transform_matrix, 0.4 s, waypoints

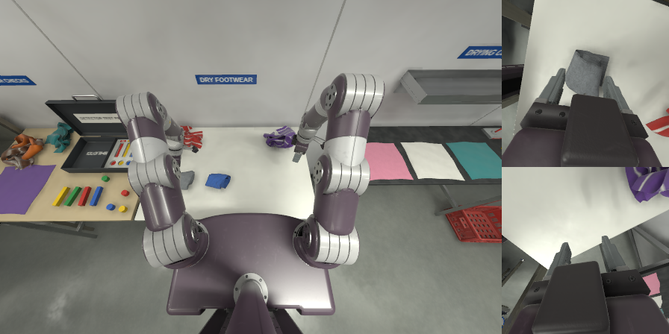R 471 -226 1013, 1 0 -100, 94 -35 1, 60. L 409 375 955, -31 26 -92, 94 22 -26, 73. Base. Head 0 60. Camera 11 1 1690, 50 0 -87, 0 -100 0
right matrix: 0.346 0.938 0.008 0.471 0.938 -0.346 -0.001 -0.226 0.002 0.008 -1.000 1.013; gripper: 0.060
left matrix: -0.137 0.941 -0.310 0.409 0.941 0.222 0.256 0.375 0.310 -0.256 -0.916 0.955; gripper: 0.073
base: 0.000 0.000 0.000
head: 0.000 1.048

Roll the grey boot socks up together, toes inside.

right matrix: 0.346 0.938 0.009 0.470 0.938 -0.346 -0.001 -0.226 0.003 0.009 -1.000 1.013
left matrix: -0.216 0.974 -0.070 0.399 0.923 0.227 0.310 0.373 0.318 0.002 -0.948 0.947; gripper: 0.086
